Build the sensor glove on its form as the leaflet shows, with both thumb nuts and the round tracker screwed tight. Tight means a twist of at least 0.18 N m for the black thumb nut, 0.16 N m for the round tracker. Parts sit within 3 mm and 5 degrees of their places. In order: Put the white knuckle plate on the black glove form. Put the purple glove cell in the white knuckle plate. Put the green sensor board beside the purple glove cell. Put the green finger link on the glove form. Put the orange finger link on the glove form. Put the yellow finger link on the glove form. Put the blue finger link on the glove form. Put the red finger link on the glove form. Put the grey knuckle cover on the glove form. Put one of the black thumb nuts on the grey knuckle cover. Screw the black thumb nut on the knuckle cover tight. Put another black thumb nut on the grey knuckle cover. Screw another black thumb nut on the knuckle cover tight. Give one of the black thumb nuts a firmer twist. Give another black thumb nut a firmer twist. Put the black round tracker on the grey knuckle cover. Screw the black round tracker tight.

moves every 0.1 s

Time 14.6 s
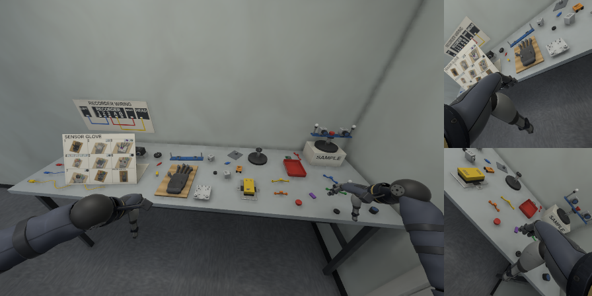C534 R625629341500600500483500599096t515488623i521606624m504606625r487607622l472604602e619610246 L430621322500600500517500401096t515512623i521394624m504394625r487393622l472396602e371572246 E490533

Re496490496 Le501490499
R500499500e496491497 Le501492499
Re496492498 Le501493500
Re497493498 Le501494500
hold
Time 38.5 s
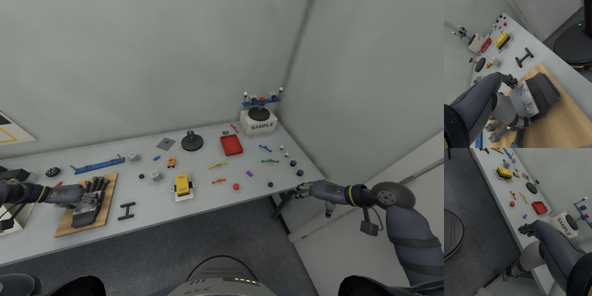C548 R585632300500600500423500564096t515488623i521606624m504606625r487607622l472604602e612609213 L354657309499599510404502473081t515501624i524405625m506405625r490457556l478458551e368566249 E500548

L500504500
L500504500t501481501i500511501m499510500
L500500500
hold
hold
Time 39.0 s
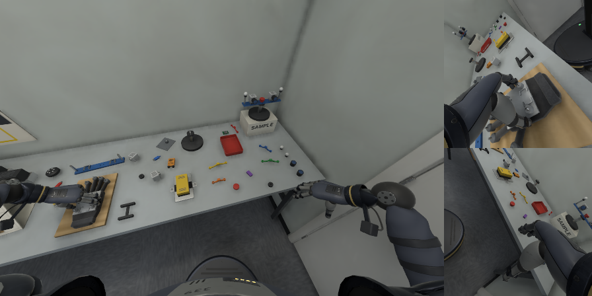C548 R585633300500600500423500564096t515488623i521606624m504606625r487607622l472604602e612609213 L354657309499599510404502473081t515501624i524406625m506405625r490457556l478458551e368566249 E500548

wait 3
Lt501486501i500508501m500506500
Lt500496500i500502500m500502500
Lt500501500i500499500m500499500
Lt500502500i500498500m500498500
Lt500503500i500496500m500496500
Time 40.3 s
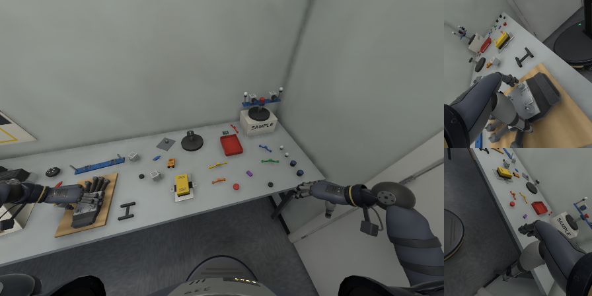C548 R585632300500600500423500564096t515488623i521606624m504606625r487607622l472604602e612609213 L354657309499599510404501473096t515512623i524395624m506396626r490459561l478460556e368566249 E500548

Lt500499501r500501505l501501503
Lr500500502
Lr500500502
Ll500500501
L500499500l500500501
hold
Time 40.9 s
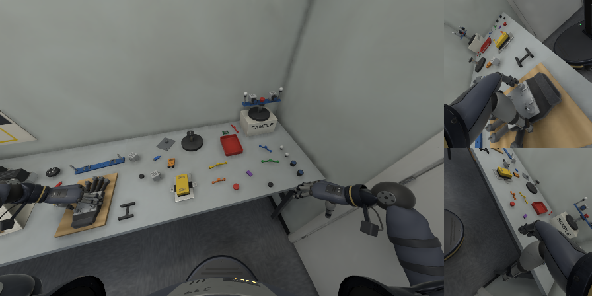C548 R585632300500600500423500564096t515488623i521606624m504606625r487607622l472604602e612609213 L354657309499599510404502473096t515511623i523396625m506396626r490460566l479461559e368566249 E500548

L500496500
L500487500
L500478500
L500473499
L500474499
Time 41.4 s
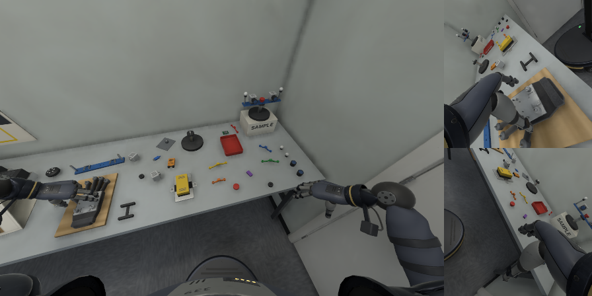C548 R585632300500600500423500564096t515488623i521606624m504606625r487607622l472604602e612609213 L354647309498599511404501473096t515511623i523396625m506396626r490460566l479461559e366560245 E500548

L500484500
hold
hold
hold
hold
Li499499500m500508500
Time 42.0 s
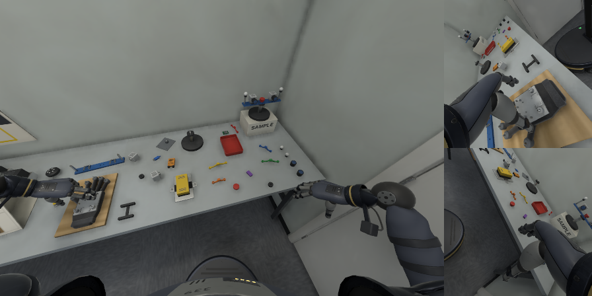C548 R585632300500600500423500564096t515488623i521606624m504606625r487607622l472604602e612609213 L354645309499599510404502473096t515511623i523396625m506396625r490460566l479461559e366558243 E500548

Li496499499m499534492
Lt500501500i493498499m499554470
Li493497499m500547453
Lt500501500m501522462
Lm500506480
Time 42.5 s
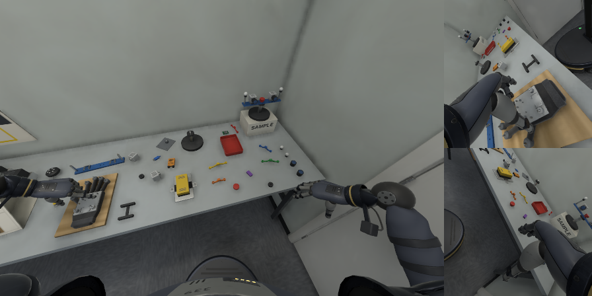C548 R585632300500600500423500564096t515488623i521606624m504606625r487607622l472604602e612609213 L354645309499599510404502473072t515512623i515395624m505455581r490460566l479461559e366558243 E500548

Lm501501493
hold
hold
L504490501t500491501i500514502
L511482503t500486501i500518502
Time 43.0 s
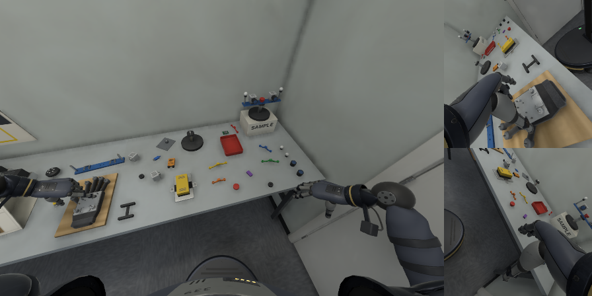C548 R585632300500600500423500564096t515488623i521606624m504606625r487607622l472604602e613609213 L355643309499599510404502473068t515511623i515398624m506456574r490460566l479461559e366557242 E500548

L528487507500499500500t500486501i500516501
L545496510500498500500i500512500
L554500513500498500500i500512500
L556500514499498500500i500512500
L556500514499497499500t500498498i500512500
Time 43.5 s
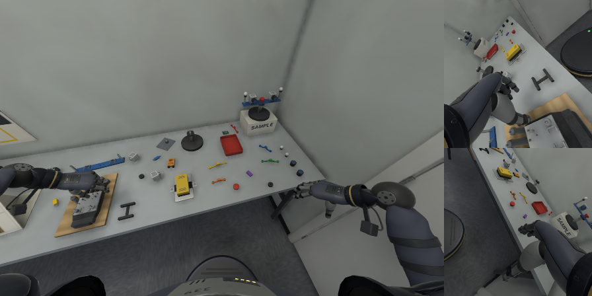C548 R585633300500600500423500564096t515488623i521606624m504606625r487607622l472604602e612609213 L378640315498600509405501470041t515496625i515423625m506456574r490460566l479461559e365554239 E500548

L556500514500497499500t500491499i500505500
L556500513500497499500t500489500i500505500
L556500513499497500500t500488500
L556500514499497500500t500489500i500503500
L556500514499497499500t500497500e505510522
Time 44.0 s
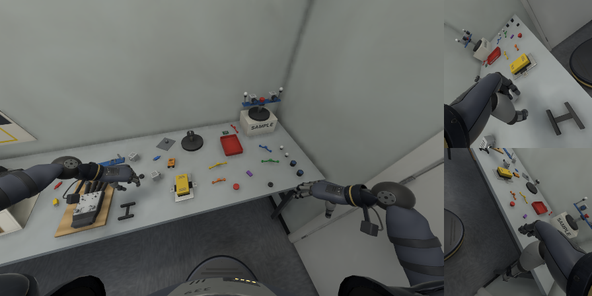C548 R585632300500600500423500564096t515488623i521606624m504606625r487607622l472604602e612609214 L409640323497600508407500464023t515481624i515431626m506456574r490460566l479461559e366559245 E500548

L556500514499496499500t500497500i501506499m500500499r500500499
L556500514500496499500t500498500i500501500m499500500r500499500
L556501513500496499500t500495500r500500501
L556500513499496500500t500497500i500501500r500500501
L556500514499496500500t500491498i500508498m500500498r500500498l500500499
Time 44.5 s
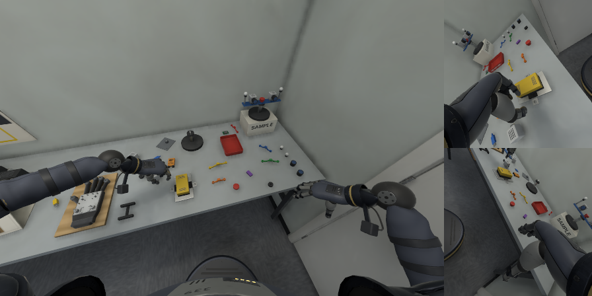C548 R585632300500600500423500564096t515488623i521606624m504606625r487607622l472604602e612609214 L441640331498600506409501458017t515476624i516433625m506456574r490460567l479461559e372566262 E500548

L556500514499496499500t500498500i500499500m501500500r500500499l501500500
L556500514499496499500e525514537
L555500513499496500500i499495501r500500501l500500501
L555500513499497500500
L556500513500497499500
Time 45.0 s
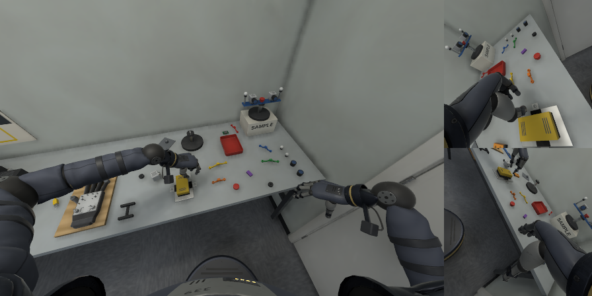C548 R585632300500600500423500564096t515488623i521606624m504606625r487607622l472604602e612609213 L472641338498600503412500452015t515474624i515432625m507456574r490460566l478461560e387575282 E500548

L556500514500496499500
L556500513499496500500
L556500513499496500500
L556500514500497499500e547508525
L555500513500497499500
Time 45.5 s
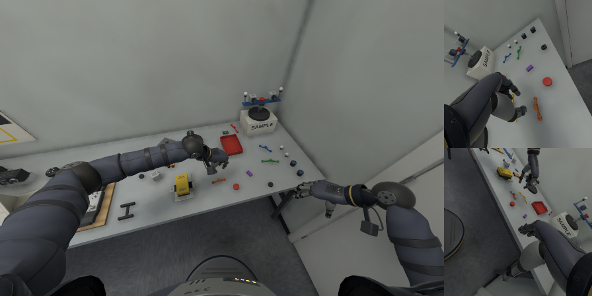C548 R585632300500600500423500564096t515488623i521606624m504606625r487607622l472604602e612609213 L503641346499600502416500446015t515474624i515432625m507456574r490460566l478461560e411582298 E500548

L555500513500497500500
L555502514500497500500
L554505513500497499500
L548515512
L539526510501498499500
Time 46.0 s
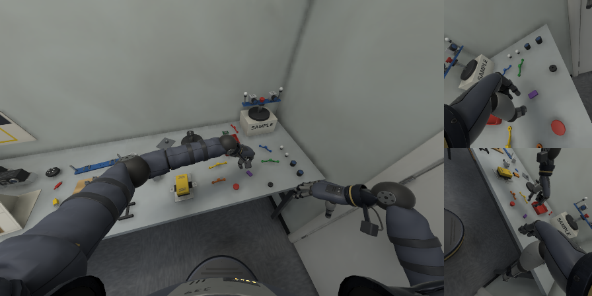C548 R585633300500600500423500564096t515488623i521606624m504606625r487607622l472604602e612609213 L532644353499600500418500442015t515474624i515432625m507456574r490460566l478461560e441586305 E500548

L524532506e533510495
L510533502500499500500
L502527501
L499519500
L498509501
